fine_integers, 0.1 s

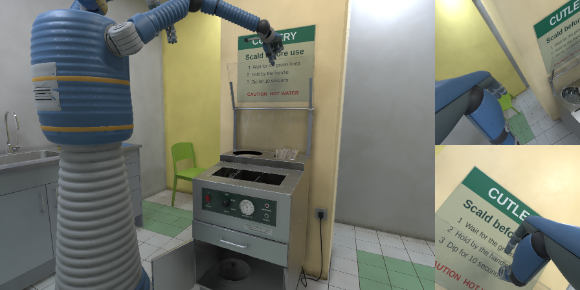R 883 -744 1475, 64 -5 -77, 77 0 64, 22, tips 27 41 198, 32 108 200, 8 70 120, -19 65 106. L 600 -45 1645, 0 0 -100, -100 0 0, 154, tips 26 17 196, 37 -167 198, 7 -168 200, -22 -169 194. Camera -804 -1235 1147, 87 48 -15, 48 -88 0
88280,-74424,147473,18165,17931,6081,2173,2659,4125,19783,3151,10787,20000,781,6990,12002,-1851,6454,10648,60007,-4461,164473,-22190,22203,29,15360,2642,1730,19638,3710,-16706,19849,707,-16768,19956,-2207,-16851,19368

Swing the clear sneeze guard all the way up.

91015,-74274,148957,18072,17723,6109,661,2762,5489,19471,3236,10787,19999,768,6985,11998,-1851,6476,10614,59951,-4407,164512,-22203,22213,24,15360,2642,1730,19638,3710,-16706,19849,707,-16768,19956,-2207,-16851,19368
